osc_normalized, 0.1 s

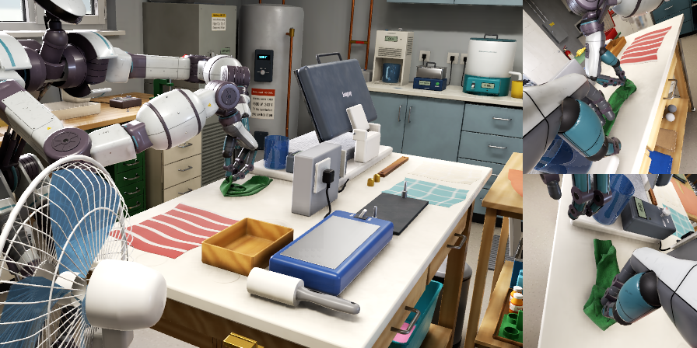R 755 94 941, -13 -24 -96, 52 81 -27, 0, tips 20 46 154, 29 59 154, 5 58 153. L 667 270 988, 9 -10 -99, -68 72 -14, 34, tips 21 -31 154, 30 -86 155, 6 -86 154. Base. Camera 1574 -1301 1417, -44 85 -28, 88 47 4

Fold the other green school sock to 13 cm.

[0.023, 0.047, -0.031, -0.032, 0.040, 0.054, 1.00, 0.000, 0.000, 0.000, 0.000, 0.000, 0.000, 0.000, 0.000, 0.000, 0.000, 0.000, 0.000, 0.000, 0.000, 0.000, 0.42, 0.000, 0.000, 0.000, 0.000, 0.000, 0.000, 0.000, 0.000, 0.000, 0.000, 0.000, 0.000]
